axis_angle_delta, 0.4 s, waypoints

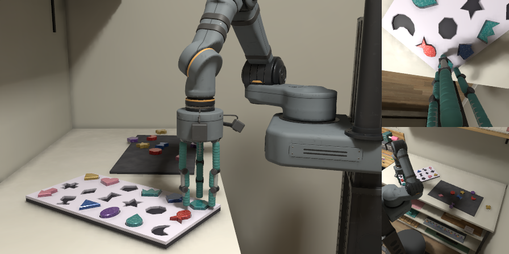R 288 267 860, 0 0 -100, 96 -28 0, 49. Base. Camera 73 1086 1197, 27 -94 -20, -96 -28 0

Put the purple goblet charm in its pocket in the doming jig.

position: 1.6 -6.2 3.0; rotation: 0.14 -0.54 -0.83 3.9; gripper: 5.5
base: 0.0 0.0 0.0
